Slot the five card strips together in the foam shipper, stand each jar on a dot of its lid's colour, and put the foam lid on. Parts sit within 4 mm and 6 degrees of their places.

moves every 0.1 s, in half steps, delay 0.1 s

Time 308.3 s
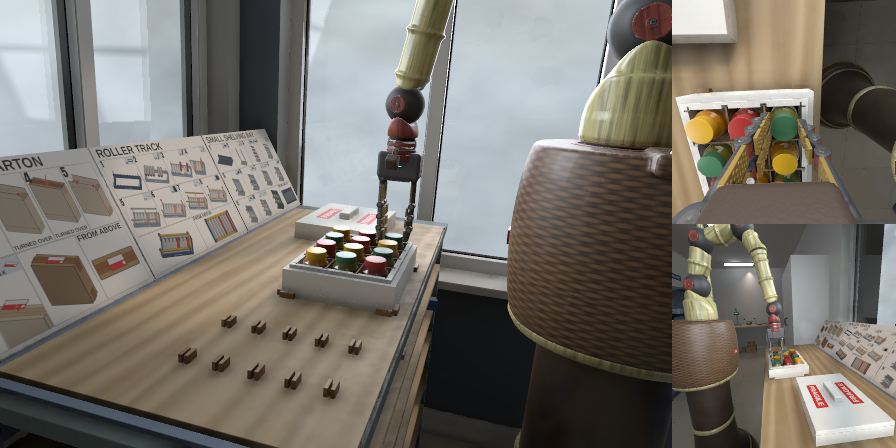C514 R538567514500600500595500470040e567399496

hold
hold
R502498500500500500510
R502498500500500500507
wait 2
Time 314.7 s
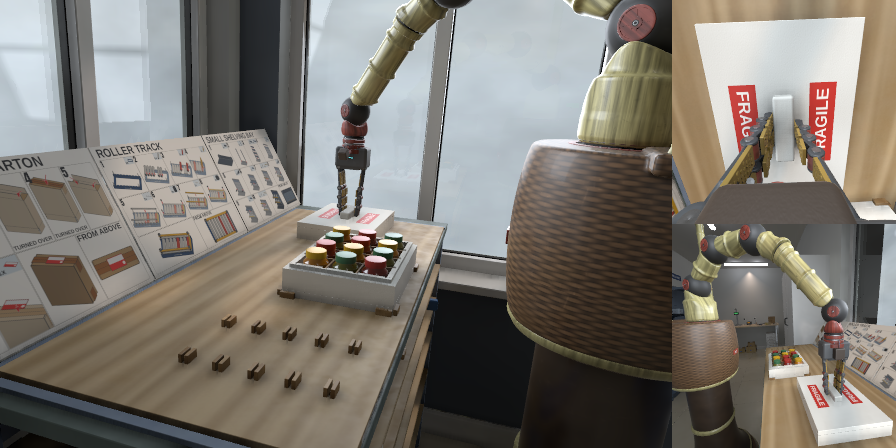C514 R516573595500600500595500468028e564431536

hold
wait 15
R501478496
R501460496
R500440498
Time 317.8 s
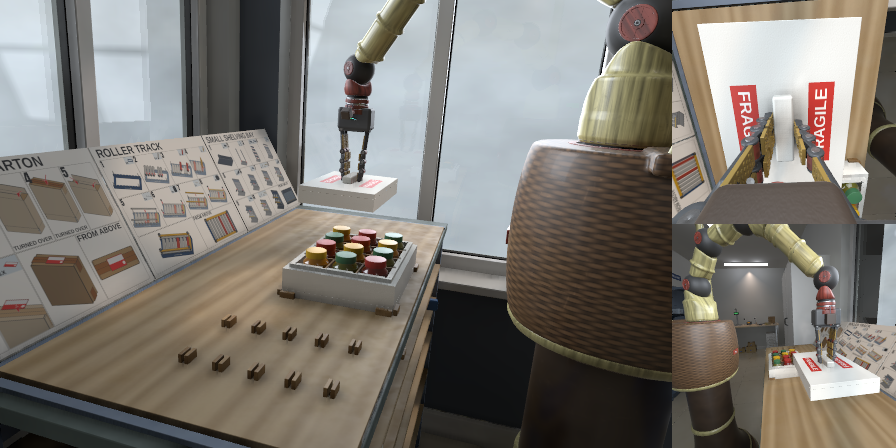C514 R516546585500600500595500468027e569407524

R502494409
R502496409498498500500
R502496409
R502496409
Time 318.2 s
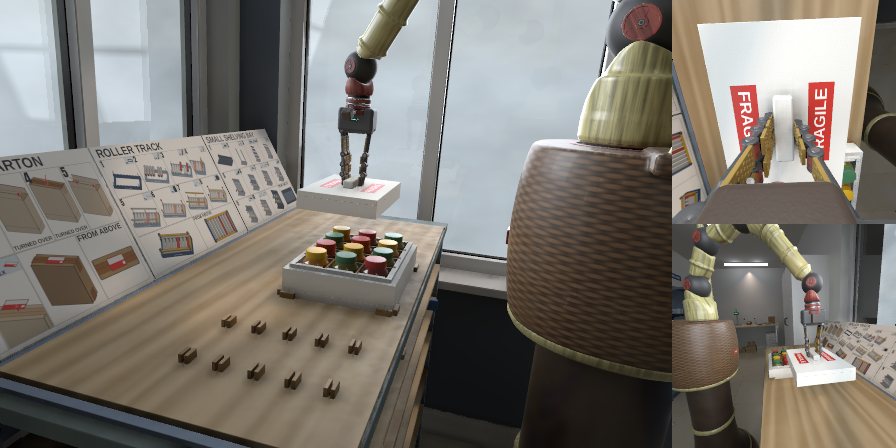C514 R516546564500600500595500468027e569400515

R504496409
R504498409
R502496411500498498500
R502496411
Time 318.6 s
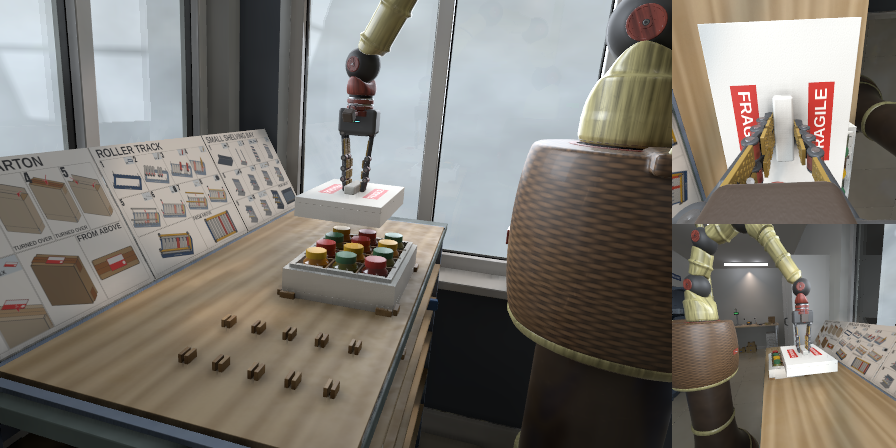C514 R516546545500600500595500469027e568395505

R502496411
R504498411
R502496411
R504496411
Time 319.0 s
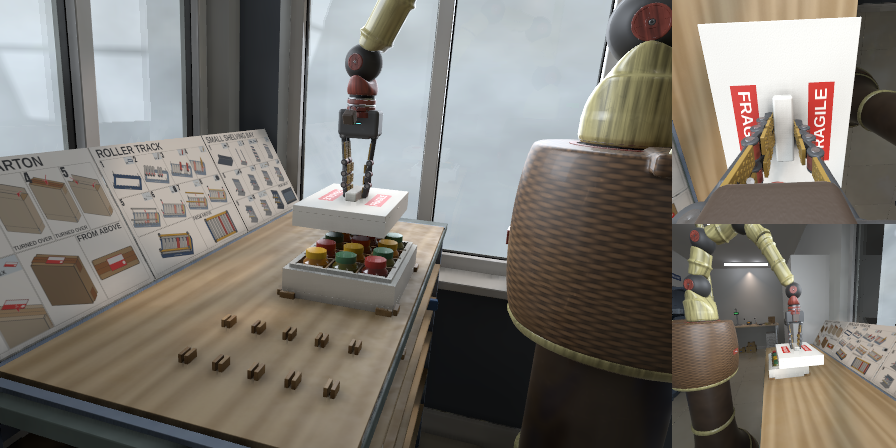C514 R516546529501600501595500469027e567391495

R504498413498498500500
R503498417
R502500423
R502504437
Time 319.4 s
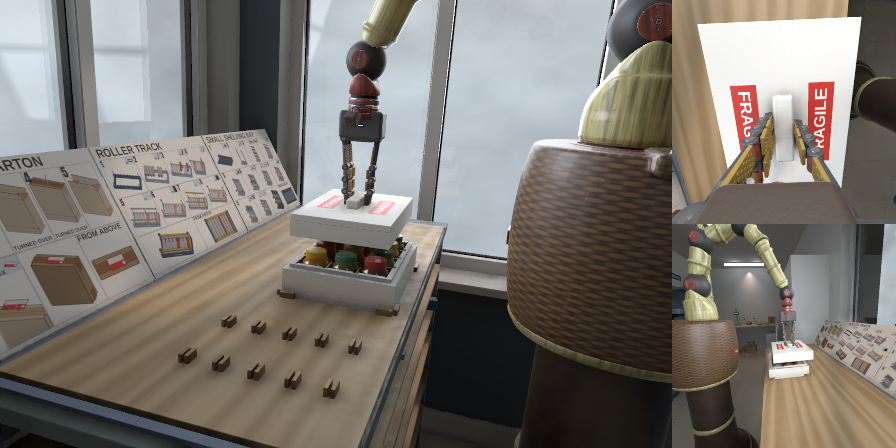C514 R516546507501600501595500470027e567388485

R504508453
R504514473
R502514488
R502508498
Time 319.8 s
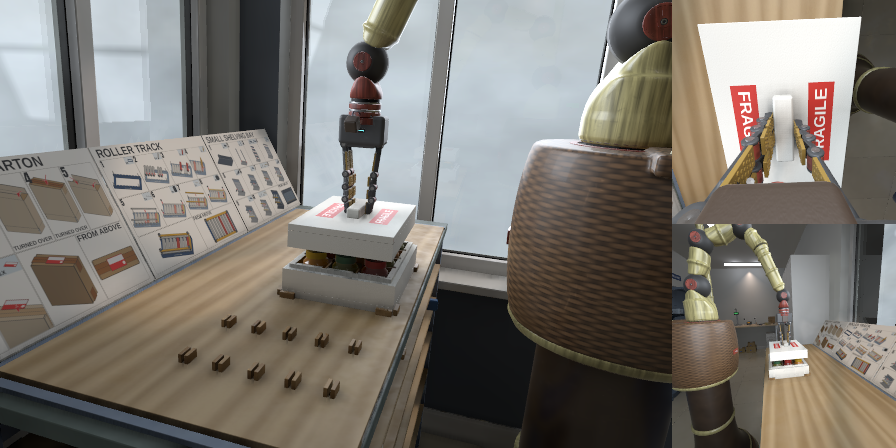C514 R516548497501600501595499470027e565388480

R502500500
hold
hold
hold
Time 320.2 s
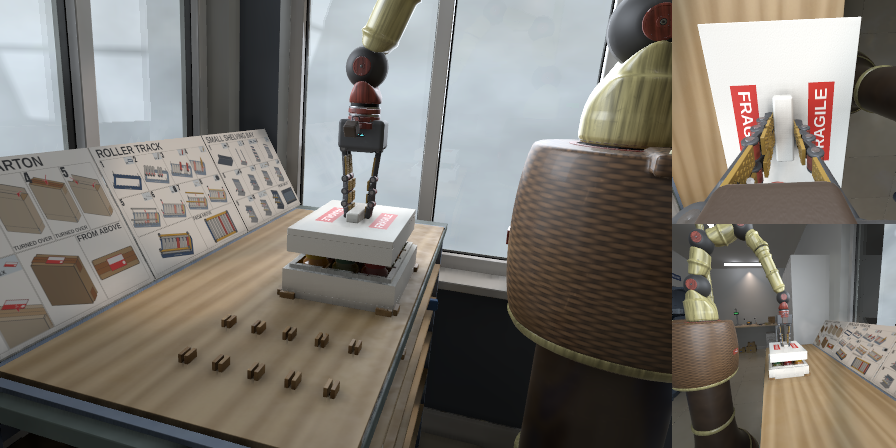C514 R516550496501600500595499470027e564389480

hold
R505498505
hold
hold
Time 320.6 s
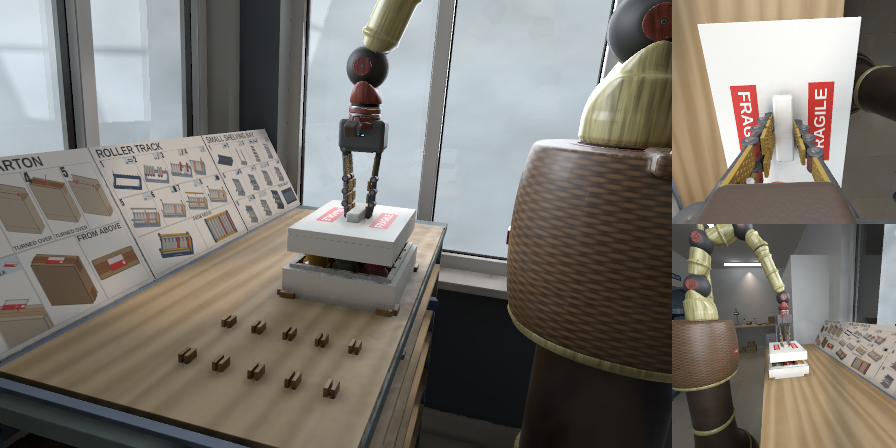C514 R516550496501600500595499470027e564389480

hold
R502506500500500502500
R502516500
R504522499
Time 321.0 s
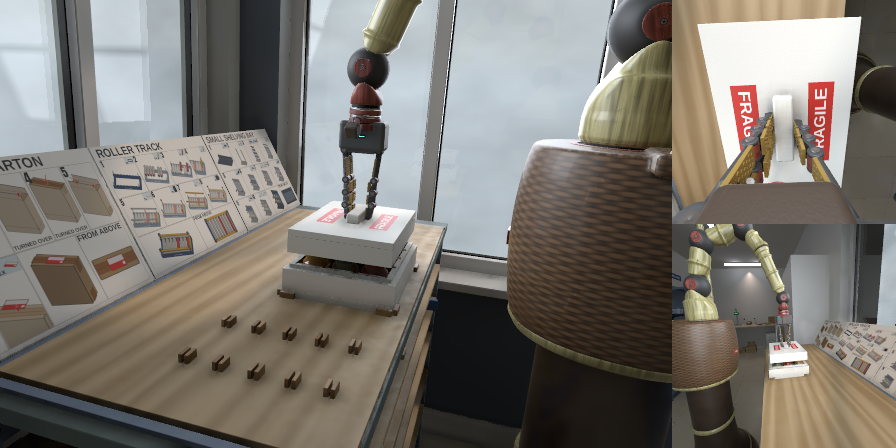C514 R516551496500600500595500470027e564390480

R502522502
R504520501500502500500
R502516502500502500507
R502508502
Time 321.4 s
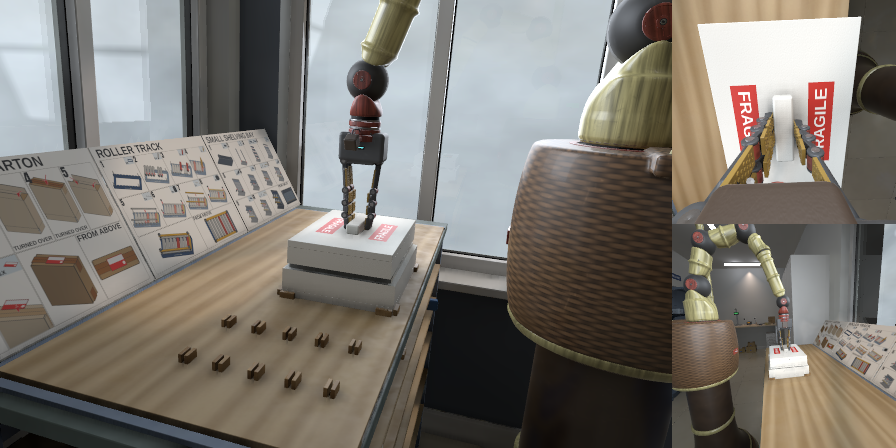C514 R516557497500600500595500469027e561393481

hold
hold
hold
R502496500
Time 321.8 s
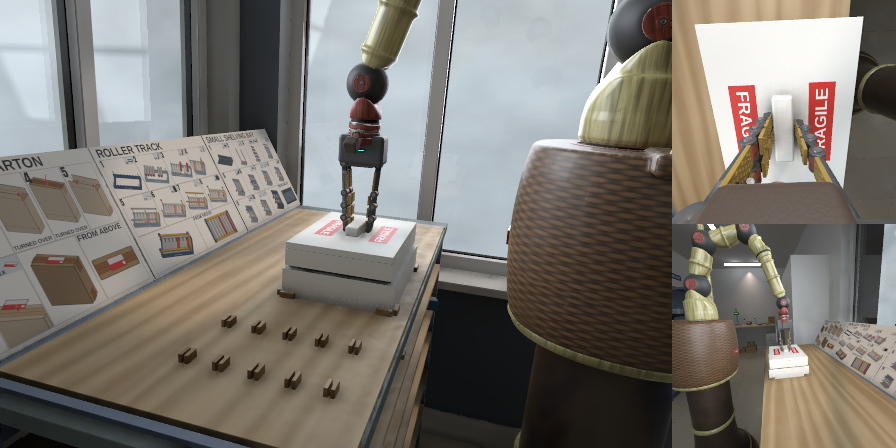C514 R516558497500600500595500469034e560394481

R502498500
R502504500
R502510502
R502512502
R504510501
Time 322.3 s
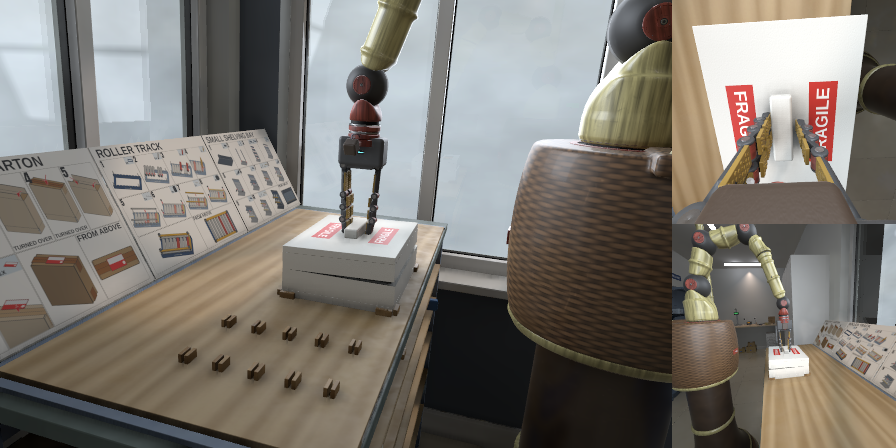C514 R516559496500600500595500469035e560395482

R502498502
R502486502
R502484500
hold
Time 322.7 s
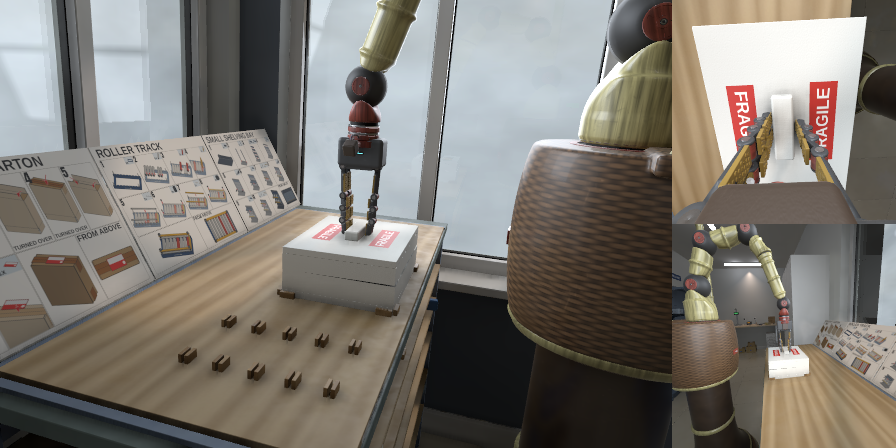C514 R516559497501600500595499469034e560395482

hold
R502496502
hold
hold
R504468501500500502526
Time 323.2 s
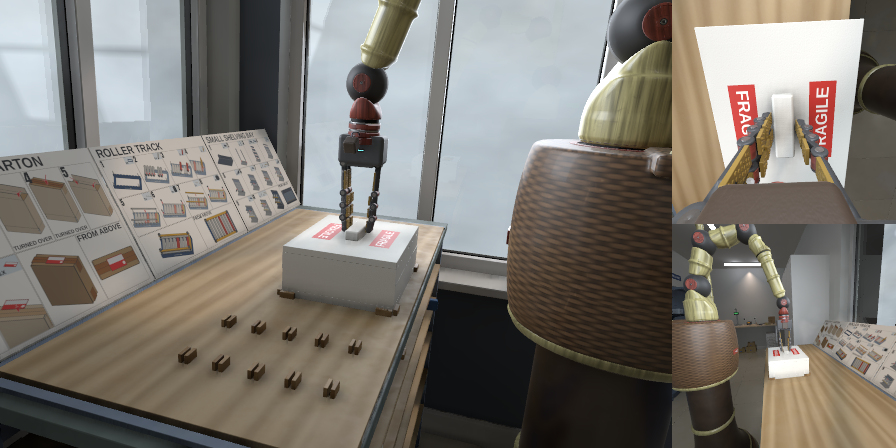C514 R516557496500600500595500469034e560394481

R504438501
R502410500
R504404499
R502418502
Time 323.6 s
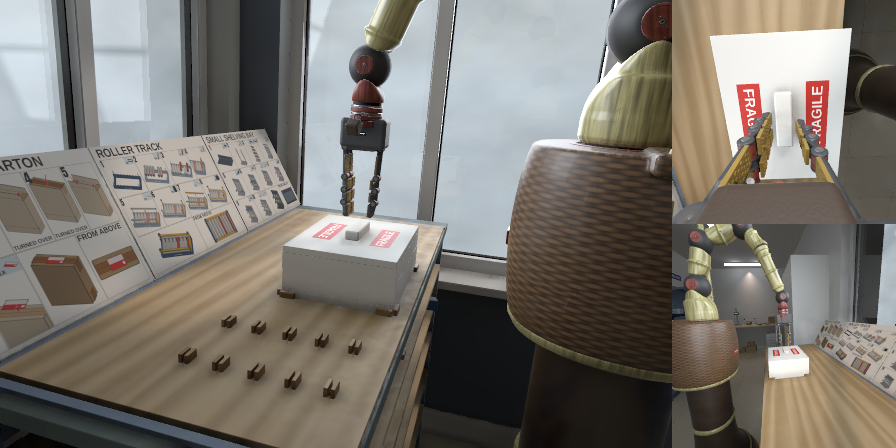C514 R516547496499600500595501469034e567387479

R500442502
R502470502
R500488502
hold
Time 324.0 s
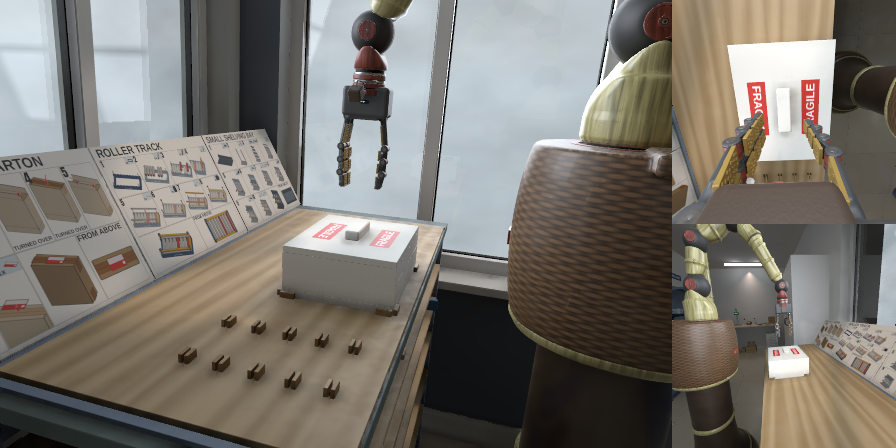C514 R516534497499600500595501469060e574379477

hold
hold
hold
hold
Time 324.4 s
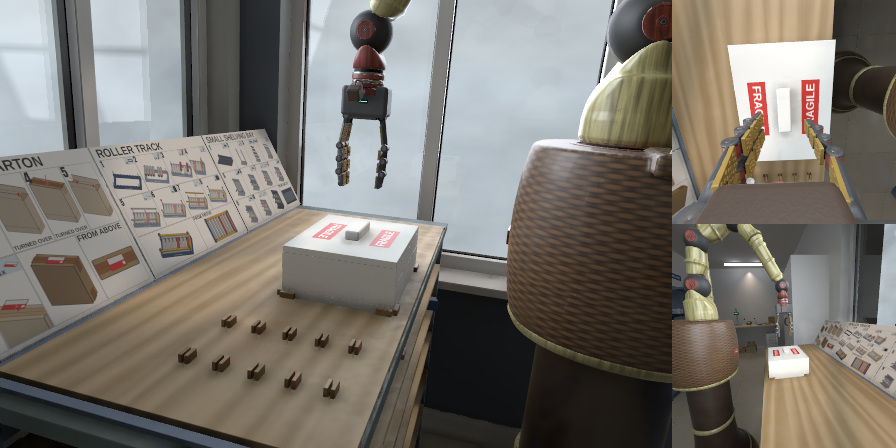C514 R516534497499600500595501469060e574379477

hold
hold
hold
hold
